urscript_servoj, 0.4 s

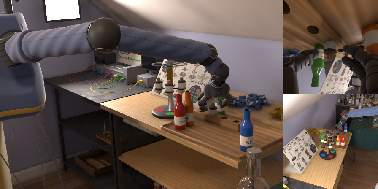R joints 108 54 -127 74 -37 47 -36, 929 -442 100, 18 65 -74, -96 27 1, 55, tips 0 -40 177, 15 38 178, -15 38 178. Torso joints 581. Base. Camera 235 -2063 663, 21 94 -27, 97 -23 -6
servoj([1.8894, 0.9393, -2.2120, 1.2931, -0.6531, 0.8222, -0.6215])
rq_move(162)
set_thumb([0.000, -0.040, 0.177])
set_index([0.015, 0.038, 0.178])
set_middle([-0.015, 0.038, 0.178])
set_torso([0.581])
set_base([0.000, 0.000, 0.0000])

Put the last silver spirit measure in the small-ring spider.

servoj([1.8835, 0.9387, -2.2112, 1.2943, -0.6478, 0.8143, -0.6235])
rq_move(161)
set_middle([-0.015, 0.039, 0.178])
set_base([0.000, 0.000, -0.0003])
